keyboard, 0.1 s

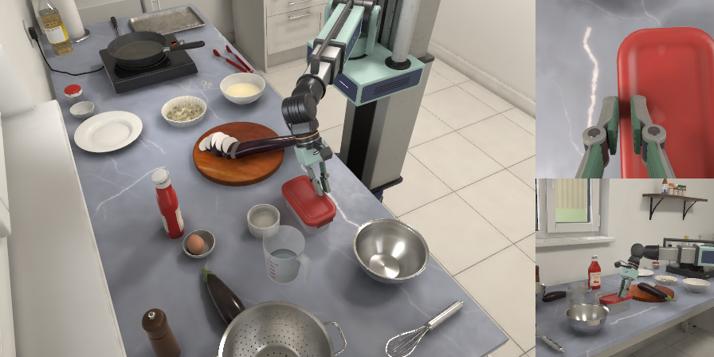R 135 827 790, 28 87 -41, -88 7 -46, 11. Camera 922, -1 71 71, 100 2 0

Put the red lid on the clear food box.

> d1 f2 k1 j1 x11
